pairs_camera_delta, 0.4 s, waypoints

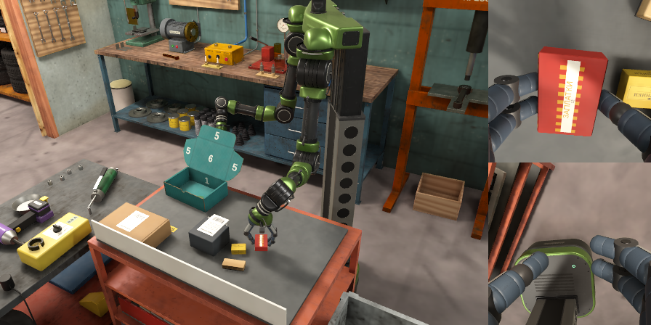R -126 -80 2292, -3 90 43, -1 -43 90, 36, tips 0 -27 146, 12 26 146, -12 26 147. L 65 299 1592, 4 86 51, -100 2 5, 44, tips 0 30 145, 12 -31 146, -12 -31 146. Base. Camera 1968, -4 -86 -52

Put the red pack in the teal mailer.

R: position x=+0 y=+0 z=+0 grip=+1 thumb thumb_x=+0 thumb_y=-1 thumb_z=+0 index index_x=+0 index_y=+0 index_z=+0 middle middle_x=+0 middle_y=+0 middle_z=+0 | L: position x=-76 y=-104 z=+84 rotation rx=+0.9 ry=+10.4 rz=+6.4 grip=-15 thumb thumb_x=+0 thumb_y=-9 thumb_z=-2 index index_x=+0 index_y=+6 index_z=-1 middle middle_x=+0 middle_y=+7 middle_z=-2 | base forward=+0 left=+0 turn_left=+0.0
